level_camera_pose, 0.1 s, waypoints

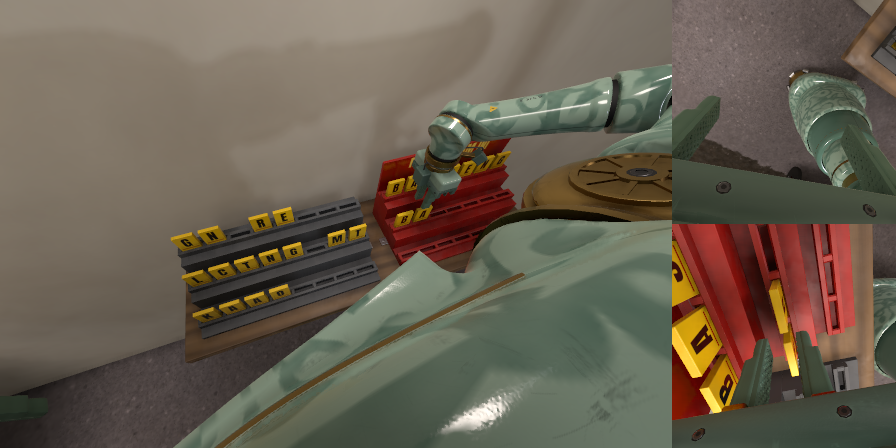R 223 485 403, 1 100 0, 31 0 -95, 23. L -428 385 -57, 0 100 0, 79 0 62, 110. Base. Head -38 56. Camera 1455, 0 83 56, 100 0 0
R556621351501600500531500405023 L393596236500600500579500562110 B500500500 E500500

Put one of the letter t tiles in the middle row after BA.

R545619347500600499532499405023
